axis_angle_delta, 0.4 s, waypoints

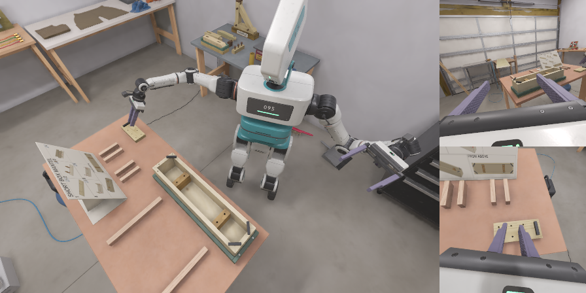R 229 -795 112, 44 -35 -83, -63 -78 -1, 31. L 352 373 341, 67 -74 -7, -74 -68 1, 128. Base. Camera 857 22 1015, -55 -21 -81, -32 95 -2

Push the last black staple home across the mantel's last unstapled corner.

right position: -4.4 -9.0 -3.9; rotation: -0.11 -0.09 0.99 14.2
left position: 0.0 0.0 0.0; rotation: 0.61 0.31 0.73 0.1
base: 0.0 0.0 0.0
